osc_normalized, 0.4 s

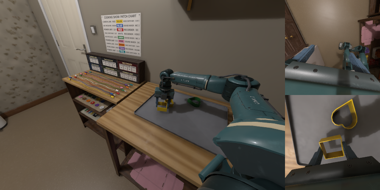R 489 -439 44, 1 2 -100, -69 -73 -2, 59. L 333 434 296, 0 0 -100, 0 -100 0, 110. Base. Head -32 33. Camera 105 -47 474, 71 -44 -55, -53 -85 0

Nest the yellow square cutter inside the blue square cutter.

[-0.382, -0.185, 0.252, 0.004, 0.004, -0.029, 0.11, 0.000, 0.000, 0.000, 0.000, 0.000, 0.000, -1.00, 0.000, 0.000, 0.000, 0.000, 0.000]
